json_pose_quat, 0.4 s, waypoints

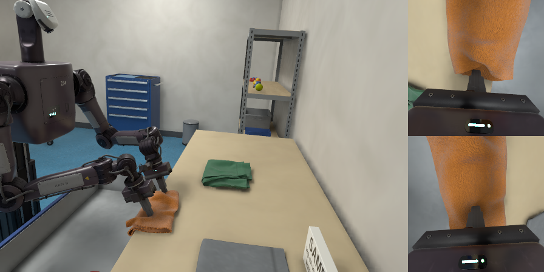R 499 -45 822, 38 9 -92, 92 0 39, 0. L 509 127 820, 37 -8 -92, -93 0 -37, 0. Base. Camera 798 -932 1417, -12 95 -29, 99 14 6
{"right": {"position": [0.499, -0.045, 0.822], "rotation": [0.109, 0.687, 0.698, 0.170], "gripper": 0.000}, "left": {"position": [0.509, 0.127, 0.820], "rotation": [0.106, -0.688, 0.699, -0.164], "gripper": 0.000}, "base": [0.000, 0.000, 0.000]}

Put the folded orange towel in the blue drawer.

{"right": {"position": [0.497, -0.047, 0.817], "rotation": [0.105, 0.688, 0.699, 0.162], "gripper": 0.015}, "left": {"position": [0.506, 0.127, 0.816], "rotation": [0.103, -0.689, 0.700, -0.160], "gripper": 0.015}}
